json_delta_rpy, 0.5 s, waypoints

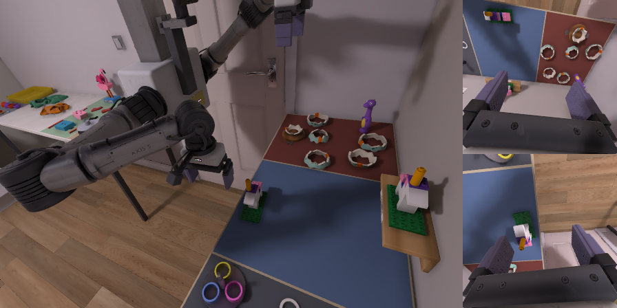R 400 -362 208, -1 1 -100, -99 -10 1, 94. L 523 -46 467, 0 0 -100, 5 100 0, 94. Base. Camera 681 -679 601, -42 66 -62, 89 43 -15

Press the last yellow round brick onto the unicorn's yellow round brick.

{"done": true}
